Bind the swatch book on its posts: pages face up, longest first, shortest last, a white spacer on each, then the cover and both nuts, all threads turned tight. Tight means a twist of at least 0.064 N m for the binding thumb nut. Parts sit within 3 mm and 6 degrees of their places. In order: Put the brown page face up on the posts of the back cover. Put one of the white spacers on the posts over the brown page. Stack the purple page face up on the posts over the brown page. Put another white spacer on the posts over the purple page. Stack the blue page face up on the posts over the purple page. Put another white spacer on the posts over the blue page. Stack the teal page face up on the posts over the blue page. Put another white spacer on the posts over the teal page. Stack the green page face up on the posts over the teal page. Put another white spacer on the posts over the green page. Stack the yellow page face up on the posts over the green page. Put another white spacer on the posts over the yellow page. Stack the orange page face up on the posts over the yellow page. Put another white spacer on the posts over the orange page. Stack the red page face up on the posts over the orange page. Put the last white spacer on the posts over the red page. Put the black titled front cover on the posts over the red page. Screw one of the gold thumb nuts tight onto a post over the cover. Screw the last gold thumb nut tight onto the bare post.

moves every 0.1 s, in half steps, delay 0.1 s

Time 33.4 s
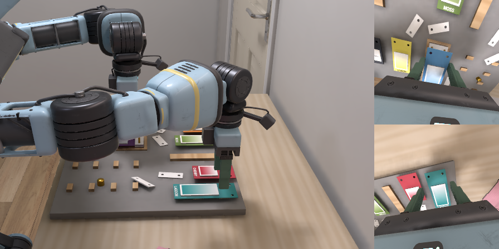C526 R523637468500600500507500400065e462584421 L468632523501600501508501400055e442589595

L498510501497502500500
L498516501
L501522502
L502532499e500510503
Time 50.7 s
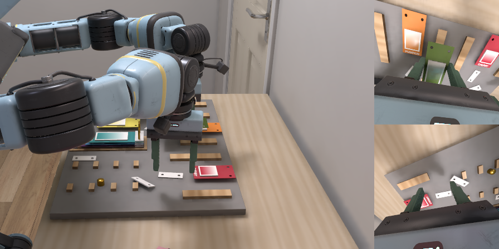C526 R498633470500600500400500506065e456572406 L500632525501600500507500400055e447587583

L390474492e480484553
L390488492
L393508492
L414522493
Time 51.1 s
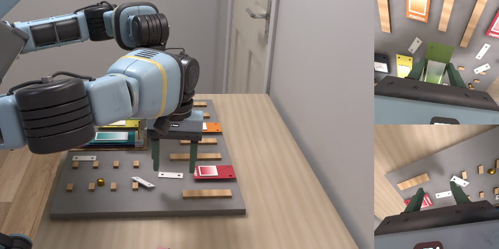C526 R498633470500600500400500506065e456572406 L476628524501600500507500400055e443586593

L438524495
L465518497
hold
hold
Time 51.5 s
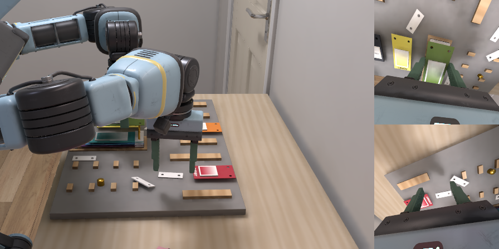C526 R498633470500600500400500506065e456572406 L464632523500600500507500400055e442588596

L500506500
L500512500500502500500
L502516499
L502518499
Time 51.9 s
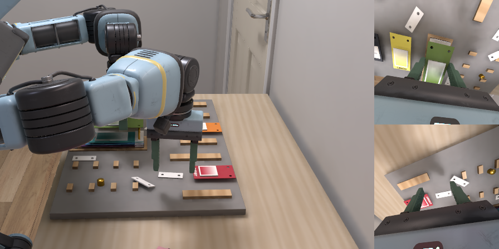C526 R498633470500600500400500506065e456572406 L464634523500600500506500400055e442590596

L500524500
L500530500
L500532500
L500526500500500500510
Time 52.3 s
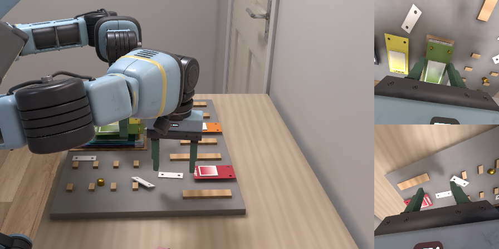C526 R498633470500600500400500506065e456572406 L464639523500600500506500400055e442593596

L500514500
L500504500
hold
hold
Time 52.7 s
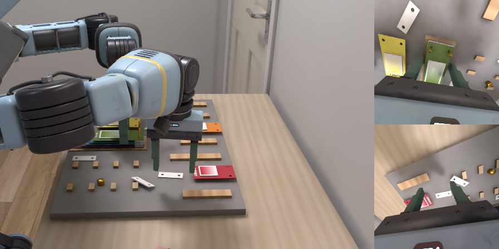C526 R498633470500600500400500506065e456572406 L464642523500600500506500400065e442594596

hold
R498506517 L499478508e494482512
R495514536 L498458524
R493520553e514498545 L497464558
R492522559e516502551 L494482590
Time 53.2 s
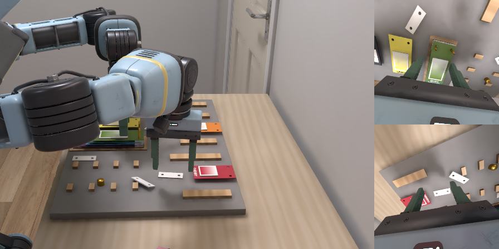C526 R497636477500600500400500506065e458573412 L464636529500600500506500400065e439590602

R494516551 L494492606500498500500
R495512536500498500500 L494492606
R498506517 L493492602
R499502506500500500500 L493492599
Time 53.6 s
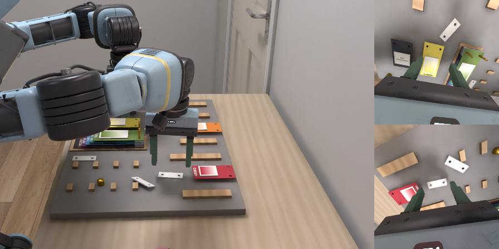C526 R496639485500600500400500505065e460574418 L462634555500600500507500400065e426591619

L493494579e445496550
L496494554
L500496526
hold
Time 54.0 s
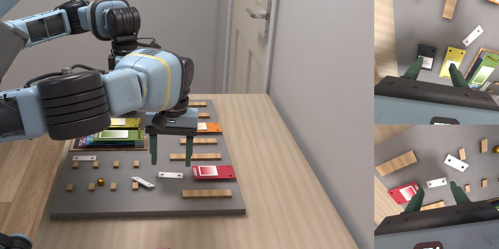C526 R496639485500600500400500505065e460574419 L462633564500600500507500400065e417591626

hold
R499522498
R499540498
R500540497
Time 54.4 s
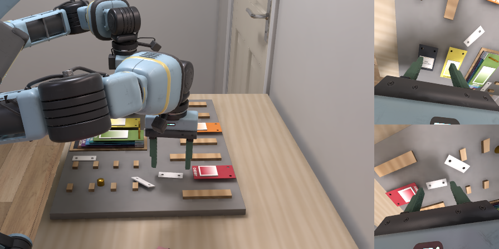C526 R496643485500600500400500505065e460576418 L462633564500600500507500400065e417591626

R502528499500502500500
R500516500
R500504500
R500504500500500500483
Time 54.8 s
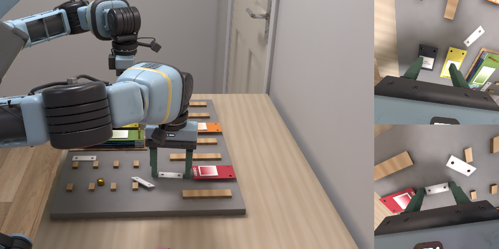C526 R496646485500600500400501506064e461578418 L462633564500600500507500400065e417591626

hold
hold
hold
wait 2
R497478502498498501490
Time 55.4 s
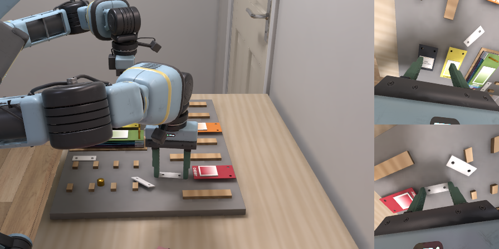C526 R496646485501600500400501506055e461578418 L462633564500600500507500400065e418591626

R493454511498492501500
R486450528500462500500
R476464544501430502500e501486527
R470472553501416502500e504490538
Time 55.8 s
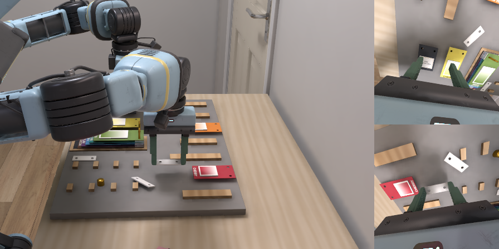C526 R493638490500600500402500478055e460574422 L462633564500600500507500400065e418591626

R468474557500414500500e503492540
R468476557500412500500e504496545
R470476559501412502500e503496546
R468480557501414502500
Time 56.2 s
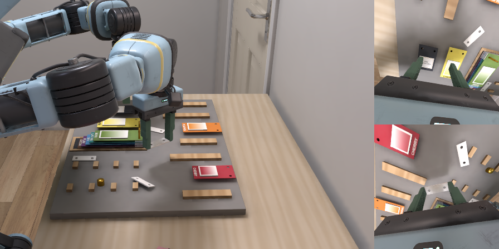C526 R485631504500600500443500418055e461573431 L462633564500600500507500400065e418591626

R467484559500414500500
R465490565500420500500
R463496569500428500500
R465504560500446500500
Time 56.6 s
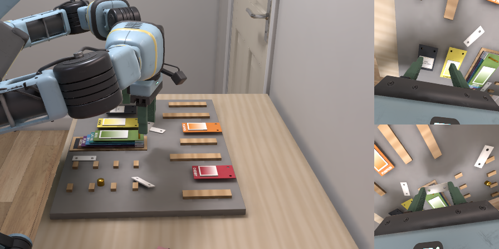C526 R479630517501600499491499400055e461574443 L462633564500600500507500400065e418591626

R474508545501466502500
R488506524501484502500 L500500500
R498502507
hold
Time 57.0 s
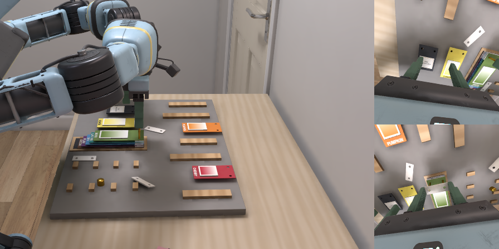C526 R475631523500600500507500400055e461575448 L462633564500600500507500400065e417591626

hold
R500504500
R500510500
R500514500499500498500
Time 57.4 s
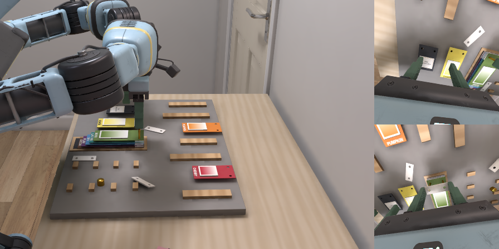C526 R475632523500600500507500400055e461576448 L462633564500600500507500400065e417591626

R500518500
R500524500
R502528499
R502528499e502508499
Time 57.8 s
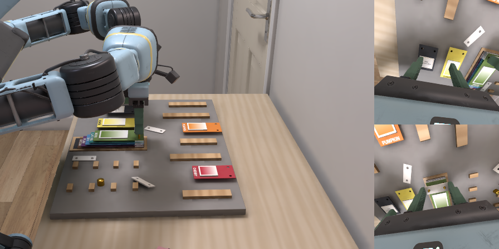C526 R475637523501600499507499400055e461578448 L462633564500600500507500400065e417591626

R500524500502500499510
R500514500
R500504500
hold
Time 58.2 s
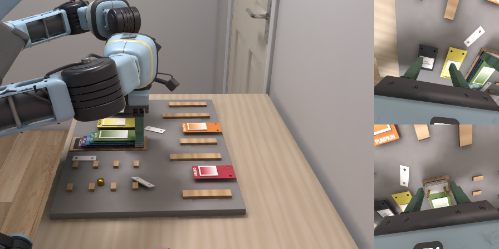C526 R475640523501600500507500400065e462579448 L462633564500600500507500400065e417591626

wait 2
R500476497 L502506483
R501450494 L505512464
R504428479500496503500 L507518447
R505424458498486504500 L508520441500498500500
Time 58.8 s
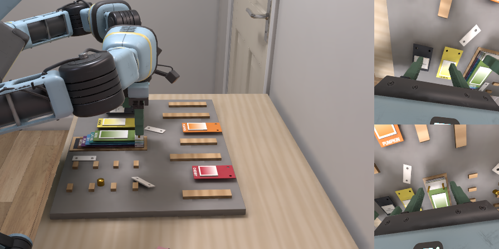C526 R476630521500600500508500400065e461575446 L462635558500600500507500400065e422592622

R510440431495462509500 L505516451
R511462410492440516500e501490439 L503512465
R513482402493436518500 L501506482
R513498399494440515500 L501502494
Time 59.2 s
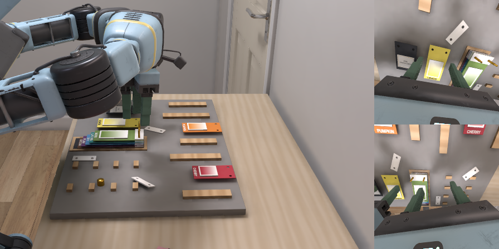C526 R478621500492599493549498413065e461572433 L463638549500600500508500400065e428593617

R513518402493446513500
R513536406494454512500
R513558422496468508500
R511570439496480505500e499534456
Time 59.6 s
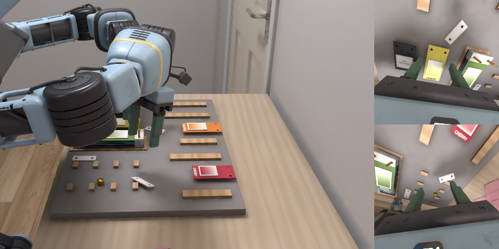C526 R481629483488598487572500430065e461579419 L463638549500600500508500400065e428593617

R505560458497488502500e498524468
R504540472498494501500
R503520488
hold
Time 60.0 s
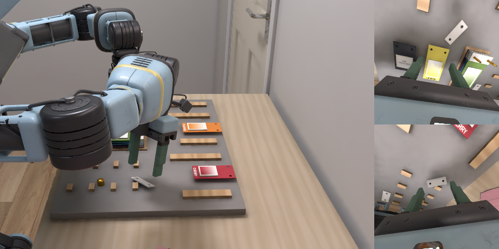C526 R482638476487598485576500435065e461583414 L463638549500600500508500400065e428593617

R500500500
hold
L500502500
L497520500
L497538500500502500500
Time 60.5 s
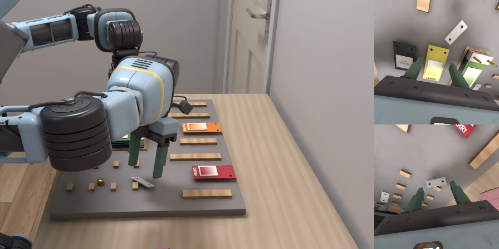C526 R482638476487598485576500434065e461583414 L463640549500600500508500400065e428594617

L498538501
L500528503e497506502
L500514500
hold
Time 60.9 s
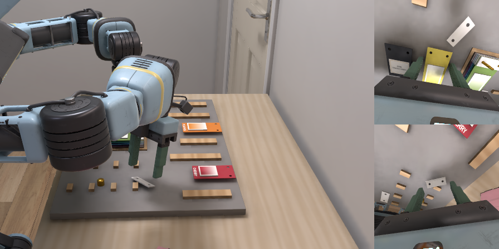C526 R482638476487598485575500434065e461583414 L463646550500600500507500400065e427596618

hold
L500500500500500500483
hold
hold
